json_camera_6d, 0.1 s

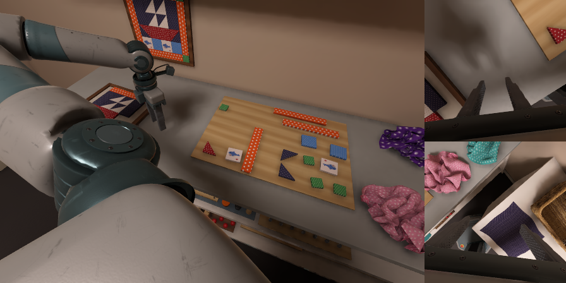R 540 290 158, 0 64 77, 32 73 -61, 128. L -210 -74 728, -1 64 77, 63 60 -49, 52. Base. Head 52 50. Camera 582, 0 -64 -77
{"right": {"position": [0.540, 0.290, 0.158], "rotation": [0.946, -0.250, 0.205, 0.323, 0.726, -0.606], "gripper": 0.128}, "left": {"position": [-0.210, -0.074, 0.728], "rotation": [0.774, -0.484, 0.408, 0.633, 0.597, -0.492], "gripper": 0.052}, "base": [0.000, 0.000, 0.000], "head": [0.911, 0.873]}

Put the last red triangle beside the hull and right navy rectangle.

{"right": {"position": [0.540, 0.290, 0.158], "rotation": [0.946, -0.249, 0.206, 0.323, 0.727, -0.606], "gripper": 0.128}, "left": {"position": [-0.146, -0.051, 0.709], "rotation": [0.480, -0.673, 0.564, 0.877, 0.369, -0.306], "gripper": 0.052}, "base": [0.000, 0.000, 0.000], "head": [0.910, 0.873]}
